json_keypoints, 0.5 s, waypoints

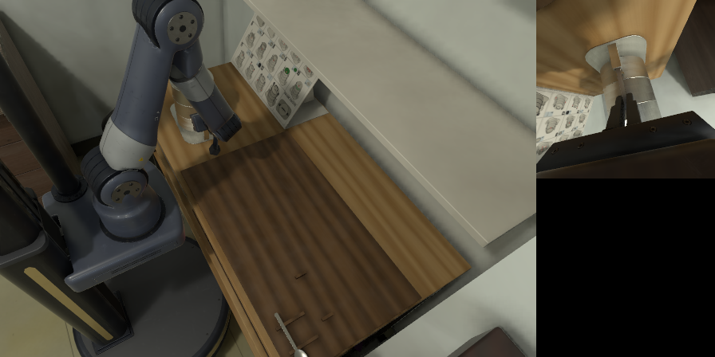R 361 217 116, 7 82 -57, -100 8 -1, 6. Base. Camera 69 -564 907, 35 48 -80, 86 -51 7
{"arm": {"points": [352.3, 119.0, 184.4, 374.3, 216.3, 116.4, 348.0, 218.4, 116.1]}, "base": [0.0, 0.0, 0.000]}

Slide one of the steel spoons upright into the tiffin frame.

{"arm": {"points": [351.3, 117.2, 171.6, 370.1, 214.7, 103.5, 350.2, 216.3, 103.3]}}
